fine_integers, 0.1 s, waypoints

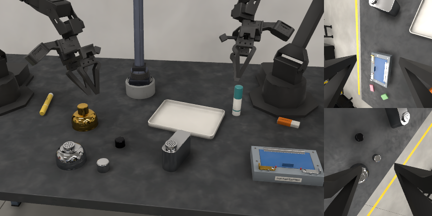R 330 -86 184, 31 32 -90, 70 56 44, 50. L 288 279 206, 54 -14 -83, -83 9 -55, 66. Camera 1107 123 602, -86 -4 -52, -4 100 -2
33032,-8562,18444,12496,26450,6439,5000,28842,27888,20573,-17969,20546,-6767,6600

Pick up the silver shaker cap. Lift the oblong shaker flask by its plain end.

34289,-7915,16511,10089,26590,5168,5004,28983,26106,19083,-14797,22229,-5732,6600
